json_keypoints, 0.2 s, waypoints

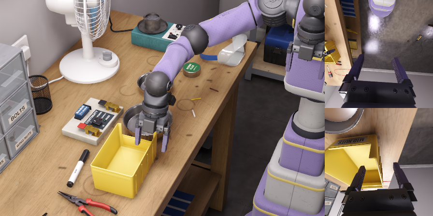R 438 -360 85, 26 0 -97, -9 100 -3, 66. L 277 -20 325, 0 0 -100, 0 100 0, 68. Camera 1372 116 1072, -70 -33 -64, -42 91 -1
{"right": {"points": [406.3, -359.3, 201.3, 441.2, -402.3, 86.6, 433.9, -317.0, 84.3]}, "left": {"points": [277.1, -20.1, 444.5, 276.8, 24.3, 324.7, 276.8, -63.7, 324.4]}}

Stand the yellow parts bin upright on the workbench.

{"right": {"points": [401.6, -359.1, 235.5, 436.6, -403.3, 120.7, 429.1, -315.7, 118.5]}, "left": {"points": [276.8, -20.0, 444.6, 276.7, 24.2, 324.7, 276.6, -63.8, 324.6]}}
